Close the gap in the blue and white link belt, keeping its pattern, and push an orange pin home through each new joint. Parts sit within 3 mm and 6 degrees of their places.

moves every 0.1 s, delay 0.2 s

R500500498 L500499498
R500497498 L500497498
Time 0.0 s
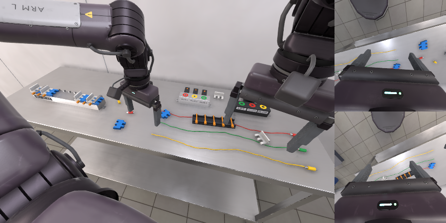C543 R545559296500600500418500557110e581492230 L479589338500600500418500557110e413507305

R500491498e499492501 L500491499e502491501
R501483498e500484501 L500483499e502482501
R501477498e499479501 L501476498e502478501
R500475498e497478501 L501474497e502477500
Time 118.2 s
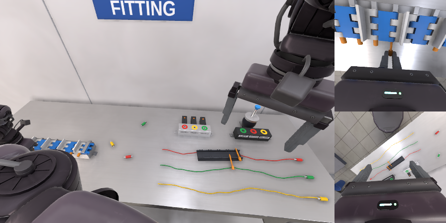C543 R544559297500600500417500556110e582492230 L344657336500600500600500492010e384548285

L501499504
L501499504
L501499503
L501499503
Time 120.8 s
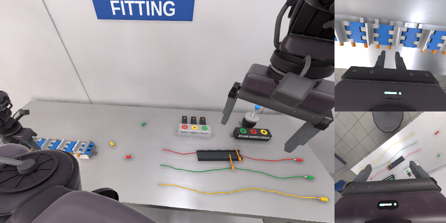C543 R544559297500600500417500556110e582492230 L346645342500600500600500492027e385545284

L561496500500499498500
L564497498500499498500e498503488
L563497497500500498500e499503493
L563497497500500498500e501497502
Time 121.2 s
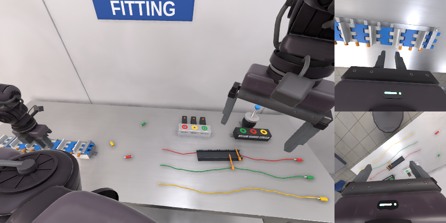C543 R544559297500600500417500556110e582492231 L368641342502600500600498492027e383543275

L563499497500499498500
L564500497500499497500
L564499497
L563499497500499498500
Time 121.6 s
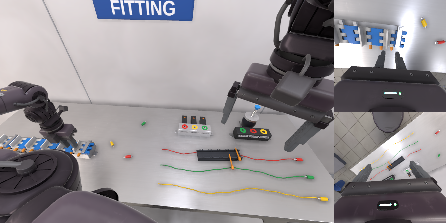C543 R544559297500600500417500556110e581492231 L396640341504600500600496493027e383542274

L563499496500499498500e503512523
L563499496500500498500e505513528
L563500497500500497500e508512533
L563501497
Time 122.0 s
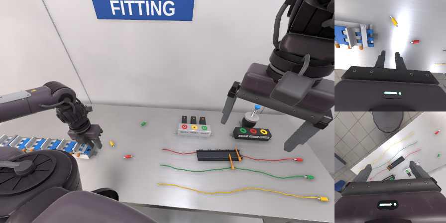C543 R544559297500600500417500556110e581492231 L424640340507600500600493494027e383545281

L563500497500499498500
L563500497500499498500
L563500497500499498500
L563501496500499498500
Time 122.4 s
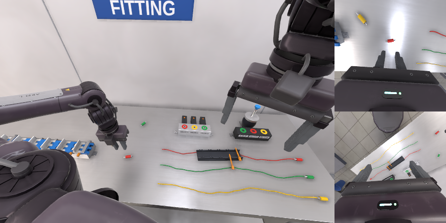C543 R544559297500600500417500556110e581492230 L452641339510600500599490495027e389550297

L564501496500499498500
L563501497500499498500e543510543
L562501497500500498500e548507539
L563500497501500498500e551509534
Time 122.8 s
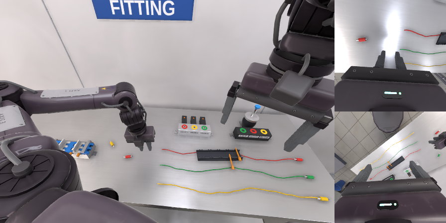C543 R544559297500600500417500556110e581492230 L480641338512599500599488496027e403557318

L563501496500499498500e554510529
L563501496500499498500e556508524
L563501497500500498500e559506519
L563501496500500498500
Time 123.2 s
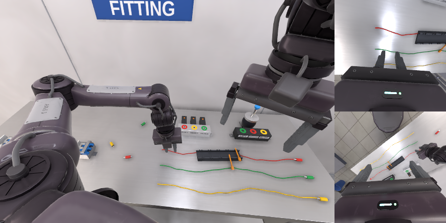C543 R543559297500600500417500556110e581492230 L507643337515599500599485497027e425561333

L563501496501499498500
L563502496501499498500
L563502496500500498500
L562502496500500497500
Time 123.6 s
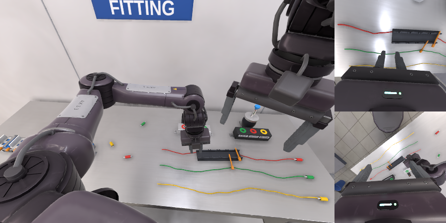C543 R543559296500600500417500556110e580492230 L535643337517598500598483498027e451563339

L563503497
L563505497500499498500
L560505497500499498500
L550507497501500498500
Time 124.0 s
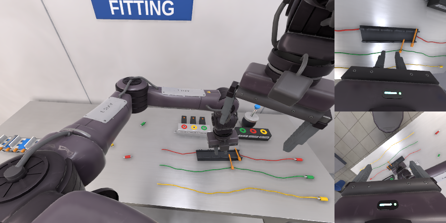C543 R543559296500600500417500556110e580492230 L563645336520598499598480498027e477565336

L537510498501500498500
L519516499
L505517500
L499511500
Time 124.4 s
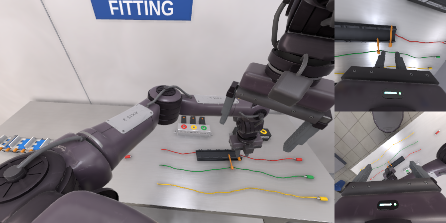C543 R543559296500600500417500556110e579492230 L585649335522598499598478499027e498566325

hold
L498500500
hold
hold
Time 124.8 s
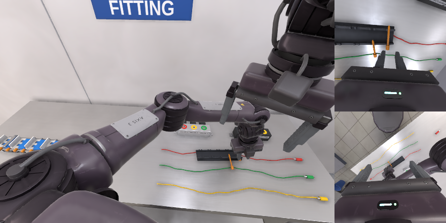C543 R543559296500600500417500556110e580492230 L587654335522597500597478499027e501568323

hold
L499499499
hold
L499504499
L499512500
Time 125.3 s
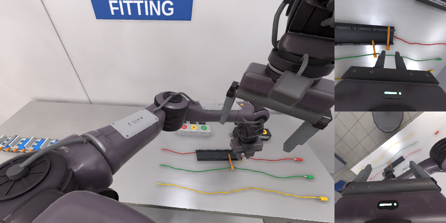C543 R543559296500600500417500556110e579492230 L587654335523597500597477499027e500568323

L499517500500499500500
L499517499500499500473
L499512499
hold
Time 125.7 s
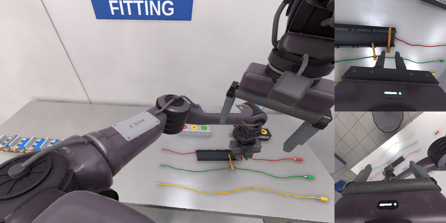C543 R543559296500600500417500556110e580492230 L587659335522597500597478500027e502571321

hold
L499499499
hold
hold
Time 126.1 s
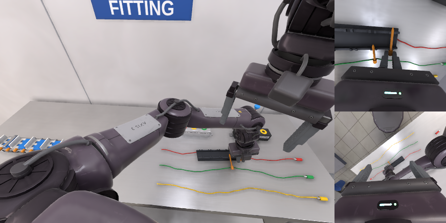C543 R543559296500600500417500556110e579492230 L587662335522597500597478500010e502572320

L498493499
L498484499
L490479498
L477479498
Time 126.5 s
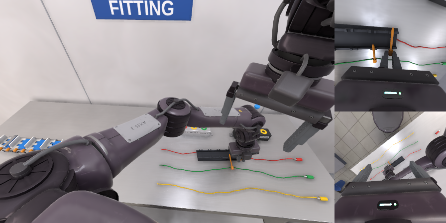C543 R543559296500600500417500556110e579492230 L587660335523597500597477500010e502572321

L460482498500501501500
L445488497500501502500
L436492497
L433493496499501502500
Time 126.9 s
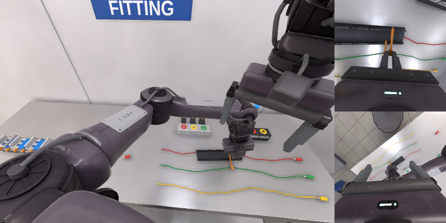C543 R543559296500600500417500556110e579492230 L575652335522598500598478499010e490569329

L433494496499501503500
L434495496500501503500
L435495496
L434496495500501502500
